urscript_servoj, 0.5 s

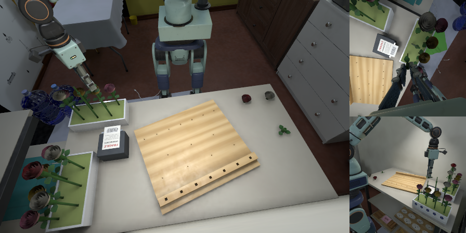R joints 22 38 -27 85 19 61 -8, 454 -361 1068, 0 0 -100, -71 -71 0, 13. Torso joints 451. Base. Camera 904 -18 1524, -53 -3 -85, 2 100 -5
servoj([0.3912, 0.6704, -0.4684, 1.4822, 0.3240, 1.0645, -0.1432])
rq_move(232)
set_torso([0.451])
set_base([0.000, 0.000, 0.0000])

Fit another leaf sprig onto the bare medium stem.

servoj([0.3960, 0.6941, -0.4572, 1.5034, 0.3350, 1.0204, -0.1508])
rq_move(234)
set_base([0.000, 0.000, -0.0001])
